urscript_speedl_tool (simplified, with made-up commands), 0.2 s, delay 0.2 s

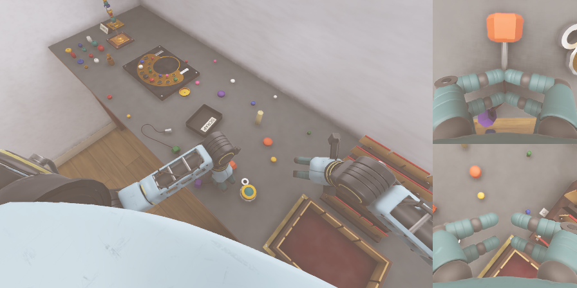R 274 539 233, 4 87 50, 100 0 -8, 14, tips 19 -15 109, 19 15 109, -19 15 109, -19 -15 109. L 5 671 245, 0 100 0, 68 0 -74, 0, tips 19 6 109, 19 -7 109, -19 -6 110, -19 6 110. Base. Head 22 60. Camera 674, 0 87 50, 100 0 0

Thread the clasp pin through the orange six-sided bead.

right: speedl(in_tool([0.000, 0.000, 0.000, 0.00, 0.00, 0.00]), a=5)
right: rq_move(223)
right: set_thumb([0.000, 0.000, 0.000])
right: set_index([0.000, 0.000, 0.000])
right: set_middle([0.000, 0.000, 0.000])
right: set_ring([0.000, 0.000, 0.000])
left: speedl(in_tool([0.042, 0.001, 0.005, 0.00, 0.00, 0.00]), a=5)
left: rq_move(255)
left: set_thumb([0.000, 0.000, 0.000])
left: set_index([0.000, 0.000, 0.000])
left: set_middle([0.000, 0.000, 0.000])
left: set_ring([0.000, 0.000, 0.000])
set_base([0.000, 0.000, 0.00])
set_head([0.00, 0.00])
